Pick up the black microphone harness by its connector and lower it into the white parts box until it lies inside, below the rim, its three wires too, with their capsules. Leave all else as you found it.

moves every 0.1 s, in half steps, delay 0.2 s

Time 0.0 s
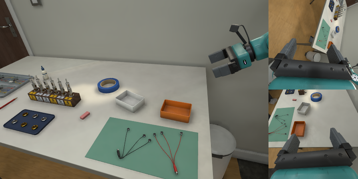C533 R567573393415546524523491597094 L532554243435559548509444582094

hold
R496500496500502500500
R487502489
R470506476498506498500
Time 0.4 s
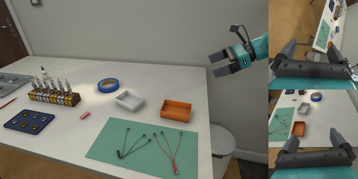C533 R567573393415546525523491597094 L532554243435559548509444582094

R451508464496512498500
R436510451496518496500
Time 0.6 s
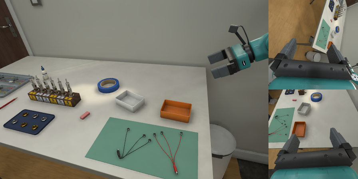C533 R564573391415546526525492596094 L532554243435559548509444582094

R425512444496520496492
R421514440496522496500
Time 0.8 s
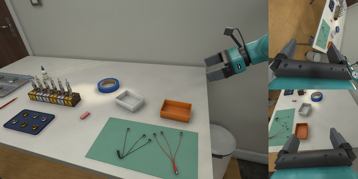C533 R555574384419548532533493594094 L532554243435559548509444582094

R419516440494524496489
R419516440494524496500
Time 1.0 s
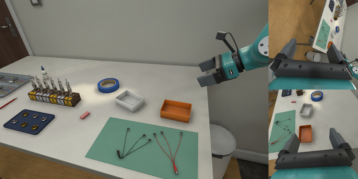C533 R546576377422550538541495591082 L532554243435559548509444582094

R419516440494524496492
R421516440494526496500
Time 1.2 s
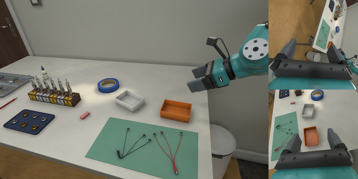C533 R539577373425551543548496588081 L532554243435559548509444582094

R421518442494526496491
R421520444494528496500
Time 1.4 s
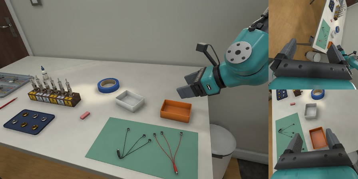C533 R531579366431553549556497583073 L532554243435559548509444582094

R421520444492528497491
R421522444492528497500
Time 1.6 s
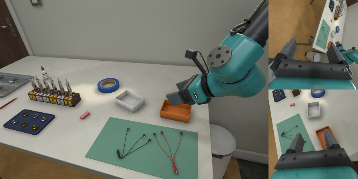C533 R519582358439556556567499574059 L532554243435559548509444582094

R421524446492530495491
R419528446492530495500
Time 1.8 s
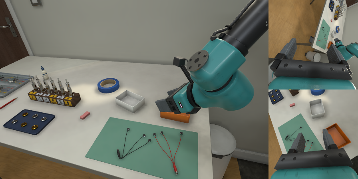C533 R513584353444558559573500569055 L532554243435559548509444582094

R420532448492532497492
R422534452494532496500
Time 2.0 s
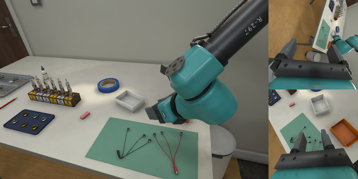C533 R502588346455562565582500557042 L532554243435559548509444582094

R424536458494530496500
R431538463492528497500
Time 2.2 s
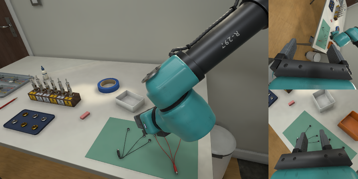C533 R493591341465564568589500546038 L532554243435559548509444582094

R435540469494528496500
R444540478496520498500
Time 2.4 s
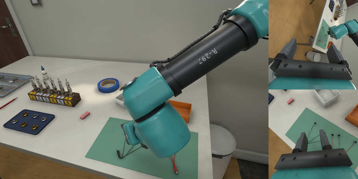C533 R488595338471567569592500538038 L532554243435559548509444582094

R453540486498508500497
R463532493500502502500
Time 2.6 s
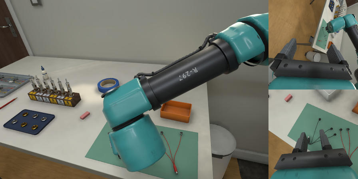C533 R481599335478568570595499530038 L532554243435559548509444582094

R476524496
R488512501
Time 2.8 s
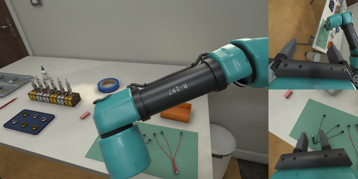C533 R477603334479569570596499529035 L532554243435559548509444582094

hold
R498500500
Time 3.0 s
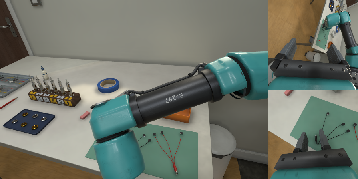C533 R476605334479568570596500529035 L532554243435559548509444582094

hold
R500500500500500500491
hold
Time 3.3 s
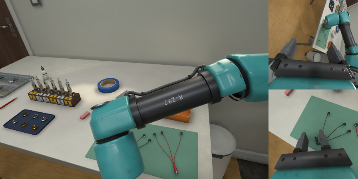C533 R476605334479568570596500529035 L532554243435559548509444582094

R502504502500502500492
R502508504
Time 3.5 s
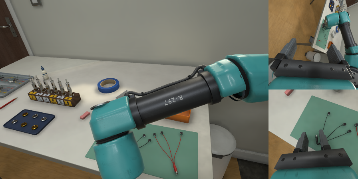C533 R476605334479568570596500529026 L532554243435559548509444582094

R502508506500502500496
R504508506500502500500
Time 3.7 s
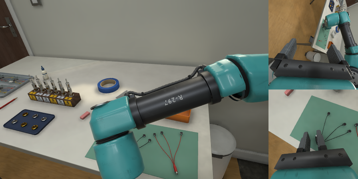C533 R476606334479568570596500529022 L532554243435559548509444582094

R504510504500502500500
R502510504500502500500
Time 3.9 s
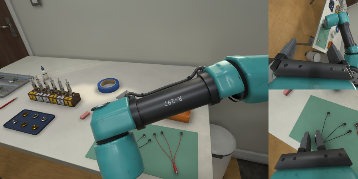C533 R476606335480568570596500528018 L532554243435559548509444582094

R500510504500502500500
R500510502500502500500
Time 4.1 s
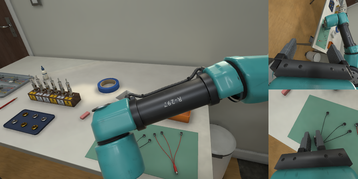C533 R477608335480568570596500527018 L532554243435559548509444582094

R502510500
R502510500
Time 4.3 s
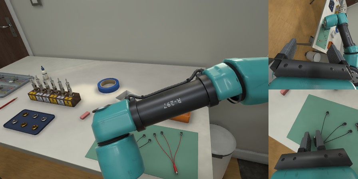C533 R477608335481568571596500527018 L532554243435559548509444582094

R500508500
R500508500
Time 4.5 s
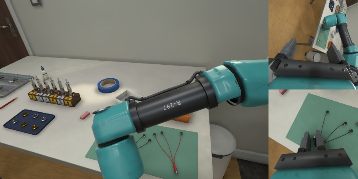C533 R477610335481568571596500526018 L532554243435559548509444582094

R500508500
R500500500
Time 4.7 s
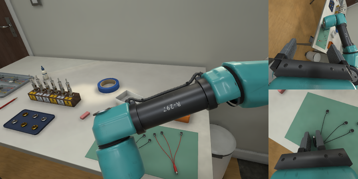C533 R477610335481568571597500526018 L532554243435559548509444582094

hold
hold
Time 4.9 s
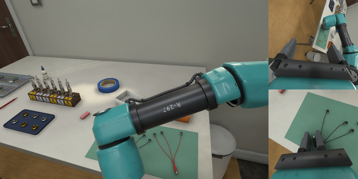C533 R477610335481568571596500526018 L532554243435559548509444582094

hold
hold
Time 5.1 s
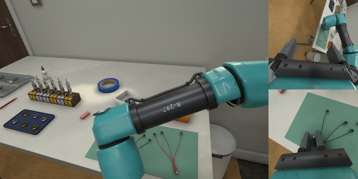C533 R477610335481568571596500526018 L532554243435559548509444582094

hold
R500500500500500500482
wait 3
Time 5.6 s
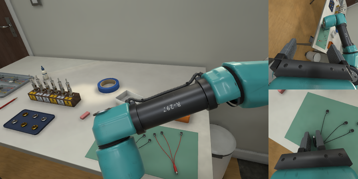C533 R477610335481568571596500526009 L532554243435559548509444582094

hold
hold
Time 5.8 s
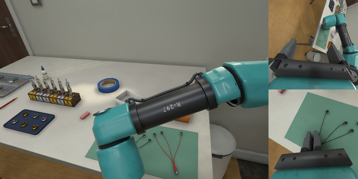C533 R477610335481568571596500526007 L532554243435559548509444582094

hold
hold
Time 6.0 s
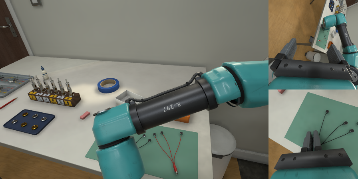C533 R477610335481568571596500526007 L532554243435559548509444582094

hold
hold
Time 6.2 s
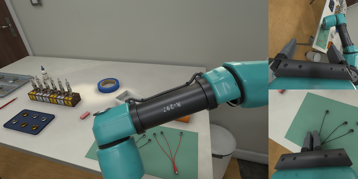C533 R477610335481568571596500526007 L532554243435559548509444582094

R500494500
R500484500
R500470500
R500456500
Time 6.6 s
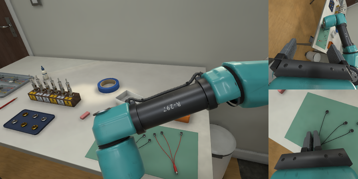C533 R477608335481568571596500526007 L532554243435559548509444582094

R498436500
R498422500
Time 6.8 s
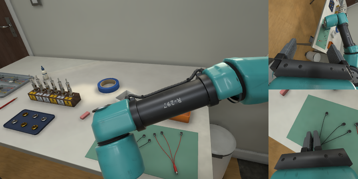C533 R477605335481568571596500526007 L532554243435559548509444582094

R500412500500494500500
R500408500500488500500
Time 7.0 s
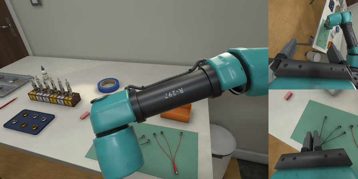C533 R477595335481568571596500526007 L532554243435559548509444582094

R498406506500484500500
R497410516502482500500
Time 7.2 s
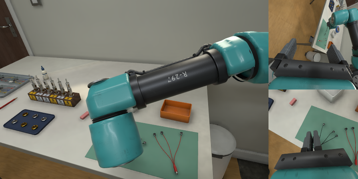C533 R477588335478568570596500530007 L532554243435559548509444582094

R499418536502480502500
R498432556500478502500
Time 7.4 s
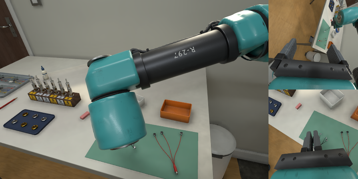C533 R477575337473568568593500537007 L532554243435559548509444582094

R498458576500476502500
R499480588502474502500
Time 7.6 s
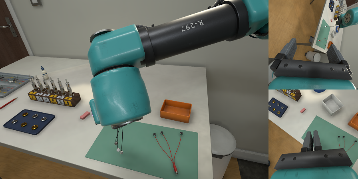C533 R476567343467567566589500545007 L532554243435559548509444582094

R499496592502474502500
R501502590500474502500
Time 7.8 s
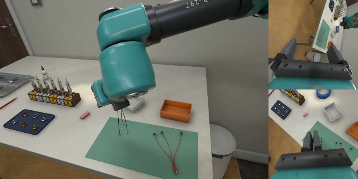C533 R476565350462567564586500551007 L532554243435559548509444582094

R501506592500474502500
R499504592502476502500
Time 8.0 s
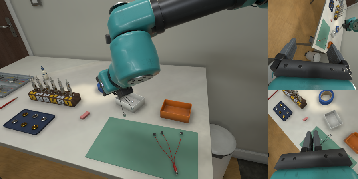C533 R476565360455566560581500559007 L532554243435559548509444582094

R499504592502478500500
R501504590500478500500
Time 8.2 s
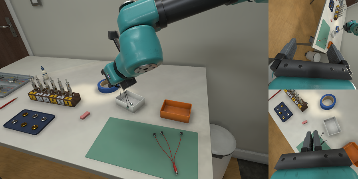C533 R476566373448565555573500568007 L532554243435559548509444582094

R501504586500480502500
R500502580500484502500
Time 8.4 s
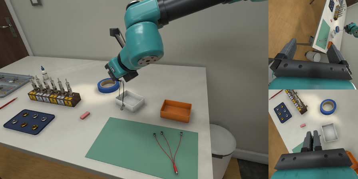C533 R476566381445565552569500573007 L532554243435559548509444582094

R499502566500488502500
R500502552500492502500
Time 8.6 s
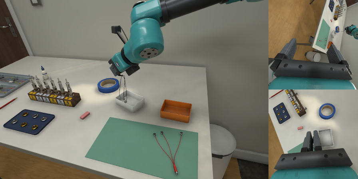C533 R477567390441565548563500577007 L532554243435559548509444582094

R501502534
R502502522502498500500
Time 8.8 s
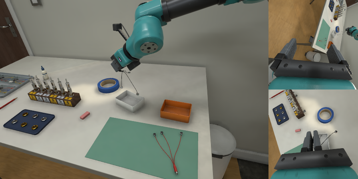C533 R477567397439565546560500580007 L532554243435559548509444582094

R499502510
hold
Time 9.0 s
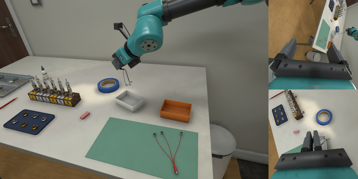C533 R477567400438564545559500581007 L532554243435559548509444582094

hold
hold
